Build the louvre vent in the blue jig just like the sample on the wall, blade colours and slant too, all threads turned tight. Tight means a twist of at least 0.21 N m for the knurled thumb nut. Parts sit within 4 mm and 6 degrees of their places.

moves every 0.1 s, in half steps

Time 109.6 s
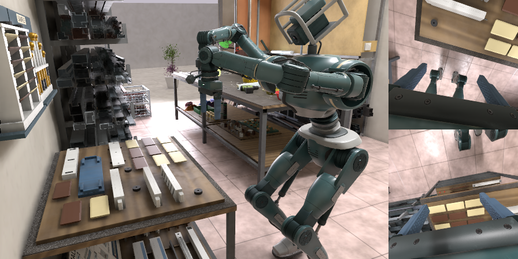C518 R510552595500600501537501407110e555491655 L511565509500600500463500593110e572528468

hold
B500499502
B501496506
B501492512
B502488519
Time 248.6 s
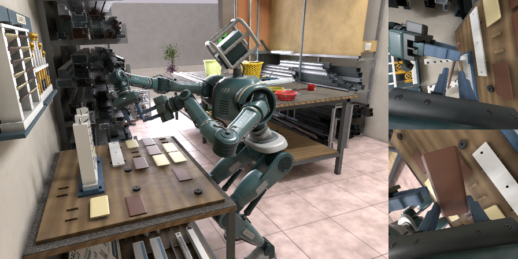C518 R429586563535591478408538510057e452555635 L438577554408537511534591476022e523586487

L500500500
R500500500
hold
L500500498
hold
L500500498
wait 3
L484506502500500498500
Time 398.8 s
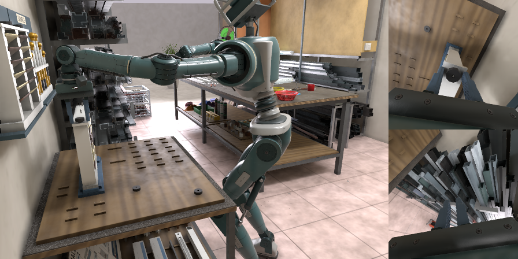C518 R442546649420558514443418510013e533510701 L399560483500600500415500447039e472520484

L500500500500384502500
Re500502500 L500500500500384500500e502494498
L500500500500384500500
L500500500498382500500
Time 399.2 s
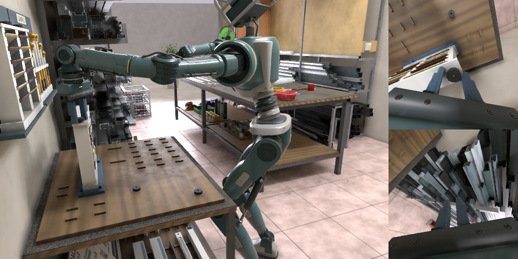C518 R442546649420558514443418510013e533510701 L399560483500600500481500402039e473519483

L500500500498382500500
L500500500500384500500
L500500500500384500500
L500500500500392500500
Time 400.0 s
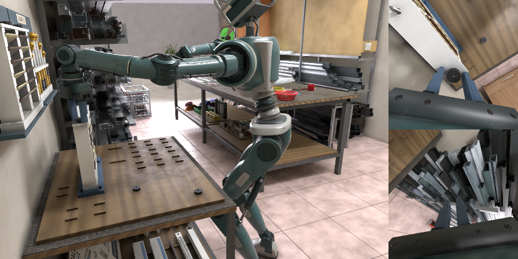C518 R442546649420558514443418510013e533510701 L399560483500600501585500447039e472520484

hold
L500500500500502500476
hold
hold
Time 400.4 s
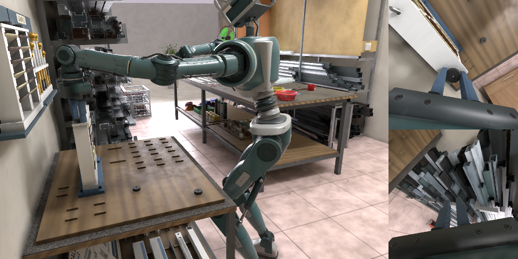C518 R442546649420558514443418510013e533510701 L399560483500600501585500447028e472520484

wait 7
L500502500
hold
hold
L500502500500542500500
L500502500500586500500
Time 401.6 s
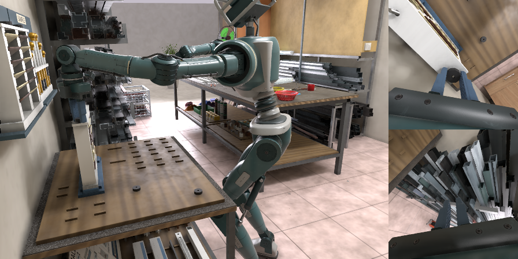C518 R442546649420558514443418510013e533510701 L399560483500600501579500439028e472520483

L500502500500610500500
L500502500500614500500
L500502500500616500500
L498502500500618500500
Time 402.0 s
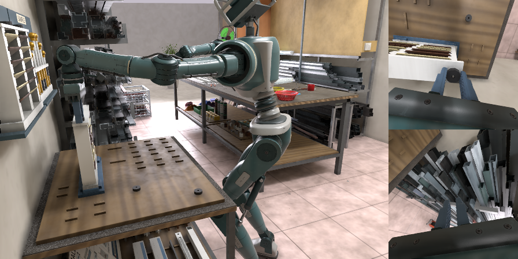C518 R442546649420558514443418510013e533510701 L399560483500600500511500401027e473520483

L498502500500618500500
L498502500500618500500
L500502500502618500500
L500502500502616500500
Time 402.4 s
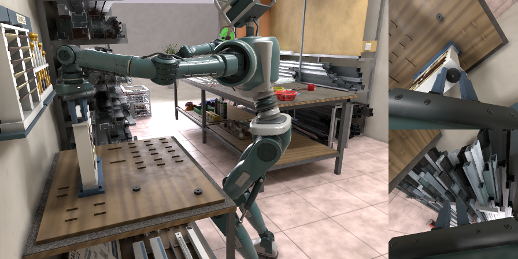C518 R442546649420558514443418510013e532510701 L399560483500600500433500426027e473520483

L498502500500616500500
L498502502500618498500
L498502502500616498500
L500502502502606500500
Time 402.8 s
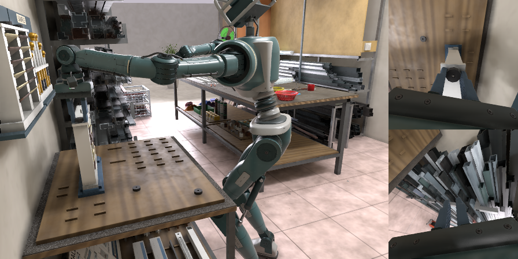C518 R442546649420558514443418510013e533510701 L399560483500600500400500497030e472520484

L500500500502568500500
L500500498500530500500
L500500500
hold
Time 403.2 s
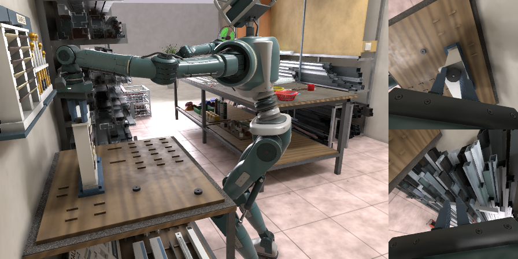C518 R442546649420558514443418510013e533510701 L399560483500600500404500528029e473520483

hold
L500500500500522500500
L500500500500542500500
L500500500500534500500
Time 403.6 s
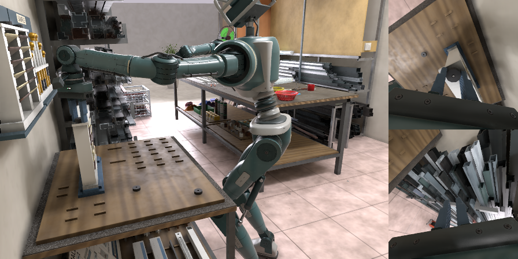C518 R442546649420558514443418510013e533510701 L399560483500600500409500541028e473520483

L500500500500514500500
hold
hold
L500500500500522500500
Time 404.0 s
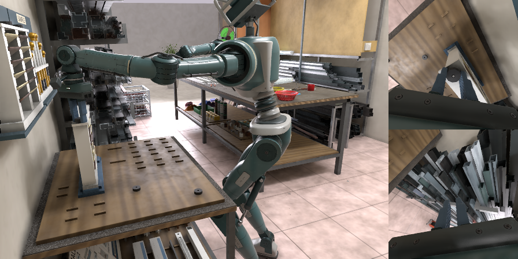C518 R442546649420558514443418510013e533510701 L399560483500600500411500547027e473520483

L500500500500540500500
L500500500500548498500
L500500500500550498500
L500500502500550500500
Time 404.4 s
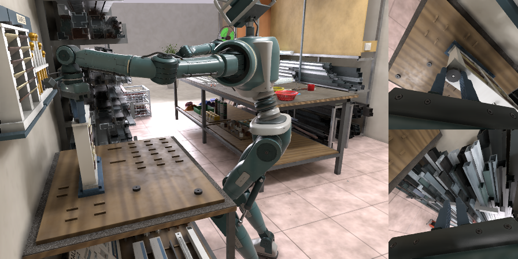C518 R442546649420558514443418510013e533510701 L399560483500600500431500572029e473520483

L500500500500550500500
L500500500502548500500
L500500500500544500516
L500500502500530500500
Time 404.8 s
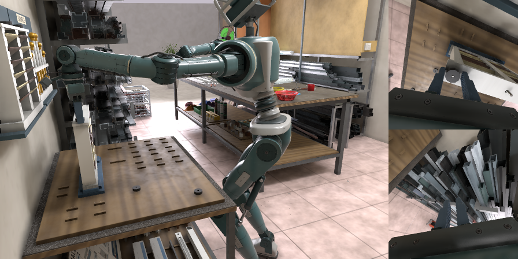C518 R442546649420558514443418510013e533510701 L399560483500600500457500590039e473520483

L500500500
hold
hold
hold
L500496500
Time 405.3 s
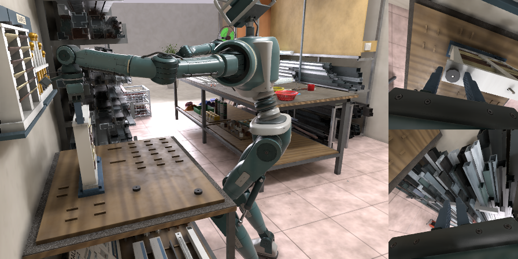C518 R442546649420558514443418510013e533510701 L399560483500600500459500591046e473520483

L500480500
L506462499500498500500
L536450497500486500500
L570454492500474500500
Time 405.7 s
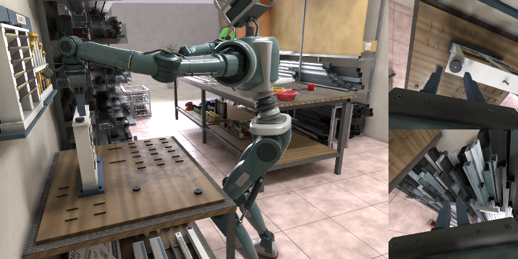C518 R442546649420558514443418510013e533510701 L404552482500600500454500589046e474518481

L599482487500466500500
L615518487500462500500
L622540488502462498500
L622548488502464498500
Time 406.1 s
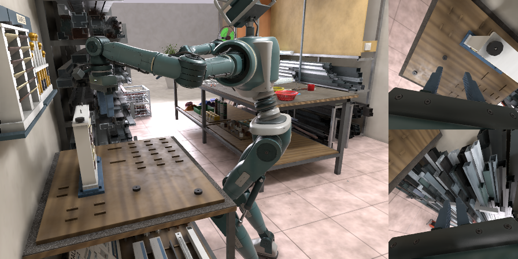C518 R442546649420558514443418510013e533510701 L427556480500600500433500574046e495520464

L618556489502464498500e617502444
L616560489502464500500e615502457
L612564490502466500500e615500469
L612566490502466500500e612496479
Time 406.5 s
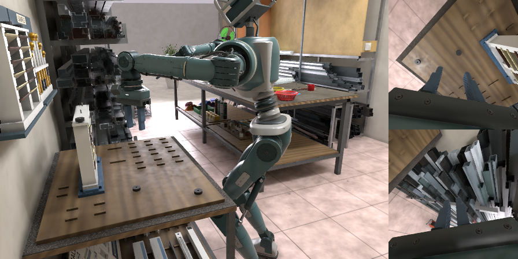C518 R442546649420558514443418510013e533510701 L450568478499600500417499555046e519520455

L610570490502466498500e609496488
L608570490500466498500e605496497
L603572489500466500500e604498503
L601576489500464500500e598496510
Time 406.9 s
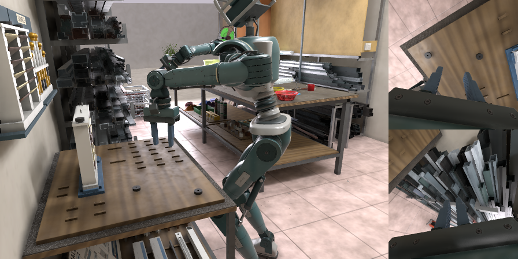C518 R442546649420558514443418510013e533510701 L472583476499600500405499533046e541519454

L598580492502464500500e587492515
L596584490502466500500e580498521
L588588491500466500500e563500519
L576588493500466500500e547502515
